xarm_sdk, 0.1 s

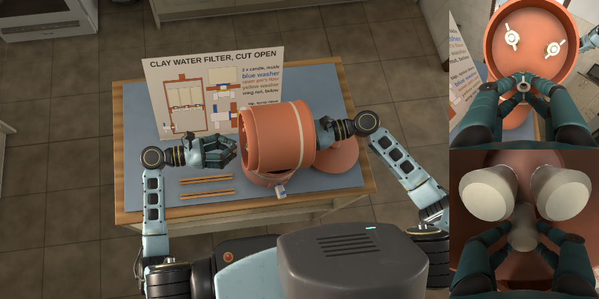R 415 -77 1030, -3 97 -24, 99 0 -10, 35, tips 18 -26 131, 19 25 131, -19 24 130, -19 -24 130. L 413 80 1032, 1 -100 -3, -94 -2 34, 0, tips 19 6 131, 19 -8 131, -19 -7 131, -19 6 130. Base. Camera 110 136 1941, 32 -4 -95, -13 -99 0
right.set_servo_cartesian([414.8, -77.1, 1030.3, -157.4, -74.8, 68.3])
right.set_gripper_position(266)
right.move_thumb(18.3, -25.6, 130.8)
right.move_index(18.6, 25.5, 130.6)
right.move_middle(-18.6, 23.9, 130.3)
right.move_ring(-18.6, -23.6, 130.4)
left.set_servo_cartesian([413.5, 79.6, 1032.1, 95.6, -69.8, -4.7])
left.set_gripper_position(0)
left.move_thumb(19.0, 5.6, 130.6)
left.move_index(18.6, -7.9, 131.4)
left.move_middle(-18.6, -7.2, 130.6)
left.move_ring(-18.6, 6.4, 130.4)
base.move(0.0, 0.0, 0.0)

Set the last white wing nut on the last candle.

right.set_servo_cartesian([414.7, -76.2, 1030.7, -157.4, -74.8, 68.3])
right.set_gripper_position(154)
right.move_thumb(17.3, -1.9, 122.9)
right.move_index(22.6, -10.4, 112.6)
right.move_middle(-14.6, -9.9, 114.3)
right.move_ring(-14.6, 10.4, 114.4)
left.set_servo_cartesian([412.6, 72.3, 1031.6, 95.6, -69.8, -4.7])
left.set_gripper_position(1)
left.move_thumb(19.0, -13.5, 119.5)
left.move_index(18.6, 23.3, 109.7)
left.move_middle(-18.6, 20.9, 111.2)
left.move_ring(-18.6, -21.4, 111.1)
base.move(0.0, -0.1, 0.0)
